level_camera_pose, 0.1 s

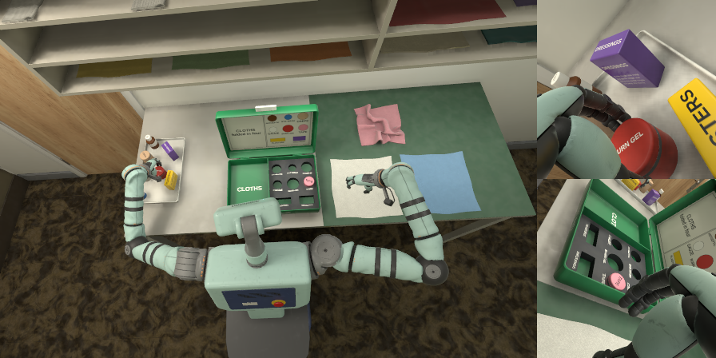R 266 1027 390, 0 100 0, -91 0 42, 48, tips 13 9 104, 18 69 106, 3 70 105. L -596 1164 552, -1 100 0, 7 0 -100, 63, tips 12 -2 104, 18 -77 105, 3 -77 106. Base. Camera 1209, -7 92 39, 100 7 0
R566757347500600500409500542048t500500500i500500500m500500500 L351791388499600500507500400063t500500500i500500500m500500500 B500500500

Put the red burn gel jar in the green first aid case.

R566757348500600500409500542048 L351791388500600500507500400057t500495500i500505500m500505500
